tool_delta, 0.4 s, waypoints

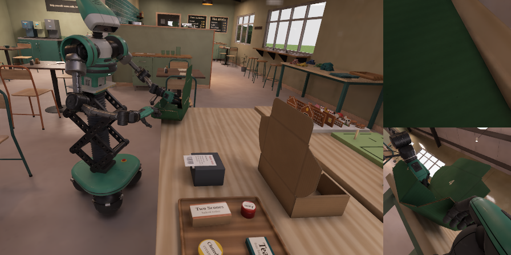R -193 465 1180, 47 72 51, 36 -68 63, 55, tips 15 7 125, 21 77 125, 4 77 125, -13 80 121, -27 85 109. L -52 474 1539, 85 40 34, -36 -2 93, 0, tips 12 -36 124, 17 -48 124, 4 -48 124, -10 -43 56, -22 -42 51. Base. Camera 1315, 2 39 92, 100 -5 0

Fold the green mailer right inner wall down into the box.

R501563513490509490479t500515500i500492500m500492500r500489500l500488500 L508500504500497499500t506474489i503512495m501508495r500500500l500500500 B500500500
